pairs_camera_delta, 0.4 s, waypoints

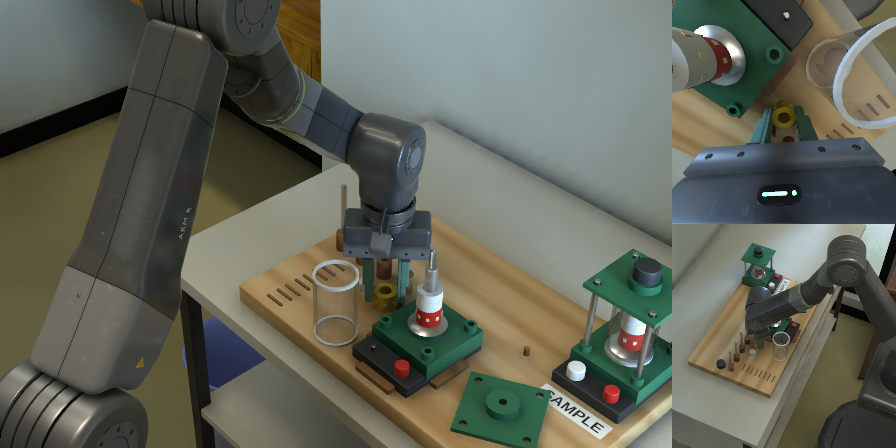R 66 90 1380, 0 81 59, -100 -4 5, 31. Base. Camera 946, 0 -80 -59

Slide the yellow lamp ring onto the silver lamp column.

position x=+0 y=-20 z=-15 rotation rx=+0.1 ry=-0.3 rz=+0.4 grip=-10 | base forward=+1 left=-1 turn_left=+0.1
